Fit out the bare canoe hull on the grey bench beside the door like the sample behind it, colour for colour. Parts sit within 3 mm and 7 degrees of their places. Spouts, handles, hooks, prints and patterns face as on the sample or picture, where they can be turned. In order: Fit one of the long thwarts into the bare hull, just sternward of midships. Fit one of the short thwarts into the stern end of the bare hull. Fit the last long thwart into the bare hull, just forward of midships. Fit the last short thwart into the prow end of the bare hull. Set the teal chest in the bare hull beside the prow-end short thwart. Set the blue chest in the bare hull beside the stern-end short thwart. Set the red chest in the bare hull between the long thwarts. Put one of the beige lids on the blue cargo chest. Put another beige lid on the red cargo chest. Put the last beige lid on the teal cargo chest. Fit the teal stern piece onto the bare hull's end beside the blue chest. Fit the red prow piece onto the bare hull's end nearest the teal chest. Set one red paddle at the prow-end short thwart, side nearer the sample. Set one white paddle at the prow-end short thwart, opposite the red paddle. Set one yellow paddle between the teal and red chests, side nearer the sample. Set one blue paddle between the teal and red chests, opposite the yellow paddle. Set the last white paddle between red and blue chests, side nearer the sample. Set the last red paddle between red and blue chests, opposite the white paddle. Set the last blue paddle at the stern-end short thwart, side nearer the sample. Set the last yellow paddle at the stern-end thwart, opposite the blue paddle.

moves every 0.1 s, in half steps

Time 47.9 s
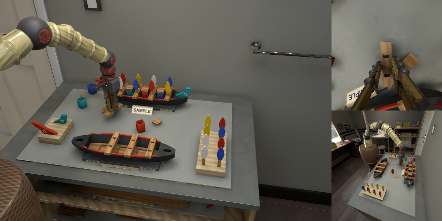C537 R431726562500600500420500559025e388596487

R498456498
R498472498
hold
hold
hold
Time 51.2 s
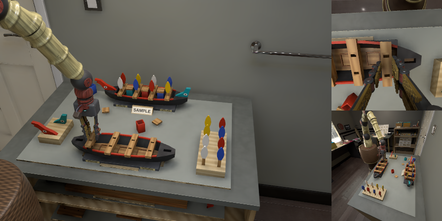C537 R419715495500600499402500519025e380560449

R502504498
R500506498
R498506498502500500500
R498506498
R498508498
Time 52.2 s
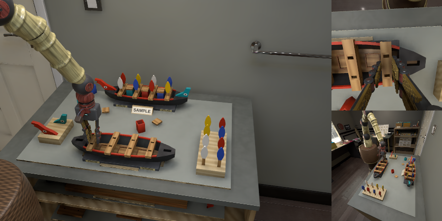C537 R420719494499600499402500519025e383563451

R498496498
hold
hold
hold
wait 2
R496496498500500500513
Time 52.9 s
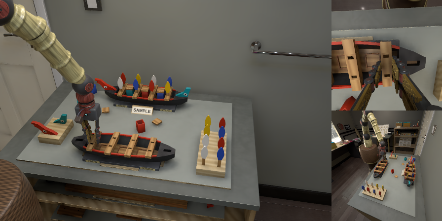C537 R420719494500600500402500519025e383563450

hold
R498496500
hold
hold
R498498498
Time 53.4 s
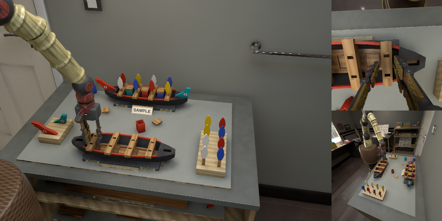C537 R420719495499600500402499519038e383563451

R498492498
R498474500
R492458512500502500500
R480458547500508500500
R467468581500512498500
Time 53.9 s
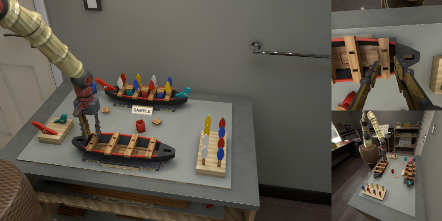C537 R418713499499600500402499521038e379560450

R459482597500514500500
R459486603500514500500
R461490599500514500500
R461490599502516500500
R459494597502516500500
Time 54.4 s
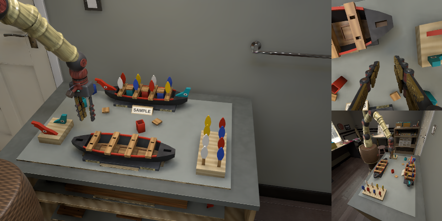C537 R407710526500600499406500535038e373564463

R459496599502514500500
R459498601502514502500
R461500599502514502500
R461500599502516500500
R461502599502516500500
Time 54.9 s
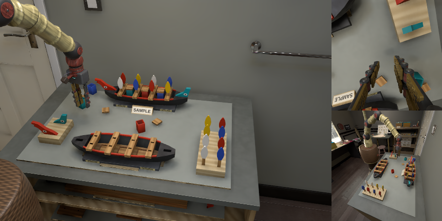C537 R396710554500600499412500547038e368574478

R461504599502514500500
R461508597502514500500
R465510589502514500500
R469512579502512500500
R474512565502510500500
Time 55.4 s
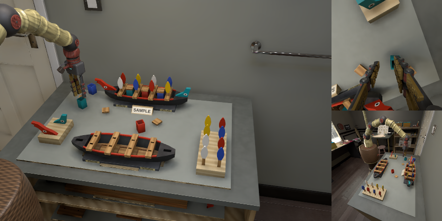C537 R386713580500600499419501558038e364589493

R482516549504508500500
R491518528
R496518510502502502500
hold
hold
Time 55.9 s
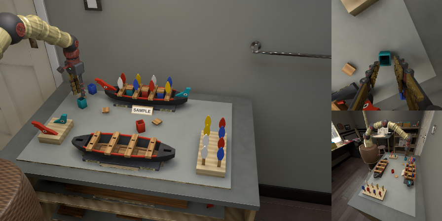C537 R383718587499600499421500562038e363596498

hold
hold
R500498498
hold
R502498498
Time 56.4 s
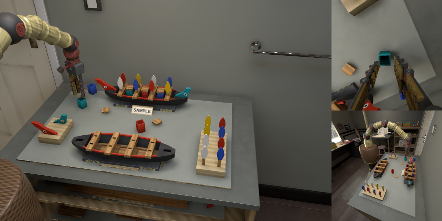C537 R383718587499600500421500562038e363596497

hold
hold
hold
R500496498500500500513
hold
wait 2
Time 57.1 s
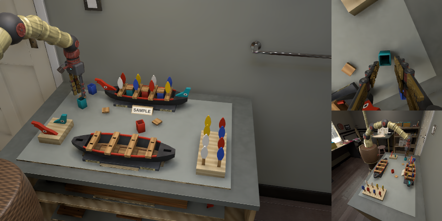C537 R383718587499600500421500562043e363597498

hold
hold
R502500496
R504512492500498500500
R504526488
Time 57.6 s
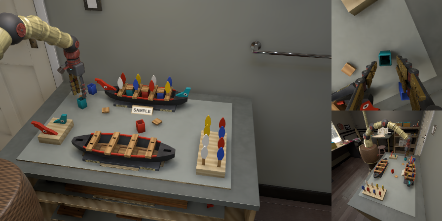C537 R384719587499600500421500561051e363597498

R502536490
R500536494
R500530496
R500518498
hold
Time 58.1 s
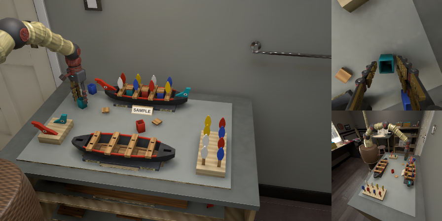C537 R384728586499600499421500561051e364602499

hold
R500496496
hold
hold
R502496498
R502496496
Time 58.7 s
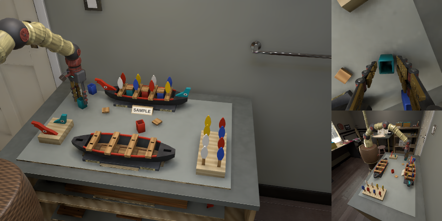C537 R384728586499600500421500561051e364602499

hold
hold
hold
R500496498500498500476
hold
hold
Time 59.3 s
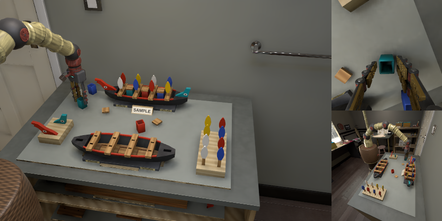C537 R384728586499600499420500560051e364602499

hold
hold
hold
hold
hold
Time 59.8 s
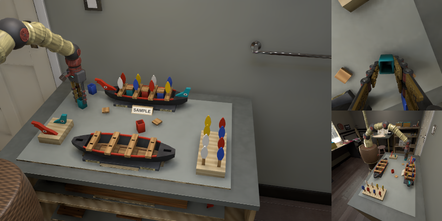C537 R384728586499600499420500560036e364602499

R500490498
R500472498
R500454498
R502442496
R502444496
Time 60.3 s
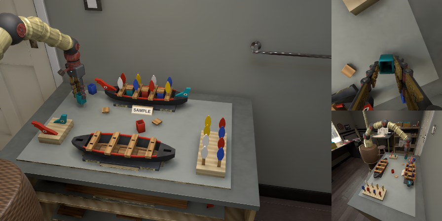C537 R384719586500600500420500560036e363597497

R502452498
R500468498500502500500
R500484498
hold
hold
hold
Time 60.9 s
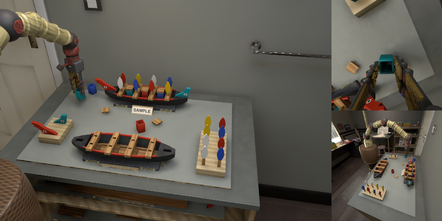C537 R384714586500600500421500561036e363593496

R502476494500502500500
R506458486500506500500
R521448457500516500500
R535454423500526500500
R545462404500532500500
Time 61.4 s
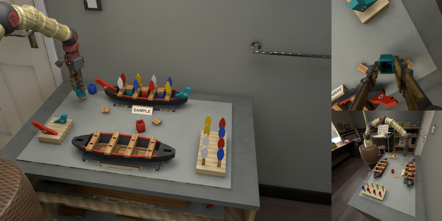C537 R388705578500600500428500569036e364583488

R549470400498534500500
R549480400498532500500
R549484402498532500500
R547488400498532500500
R547488398498532500500
